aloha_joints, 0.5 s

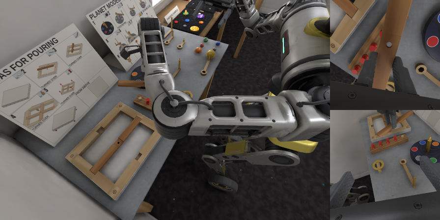R joints 19 46 14 127 -74 88 -25, 362 -191 263, 26 85 -46, 95 -30 -1, 110. L joints 89 25 -85 85 -96 99 76, 497 110 141, 4 10 -99, 29 -95 -9, 27. Torso joints 371. Base. Camera 279 489 604, 22 -50 -84, -93 -36 -2
[1.561, 0.428, -1.476, 1.480, -1.672, 1.730, 1.333, 0.25, 0.337, 0.796, 0.244, 2.214, -1.288, 1.537, -0.443, 1.00, 0.371, 0.000, 0.000, 0.000]

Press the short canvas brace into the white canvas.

[1.494, 0.734, -1.473, 1.560, -1.708, 1.614, 0.889, 0.00, 0.337, 0.796, 0.244, 2.214, -1.288, 1.537, -0.443, 1.00, 0.371, 0.000, 0.000, 0.000]
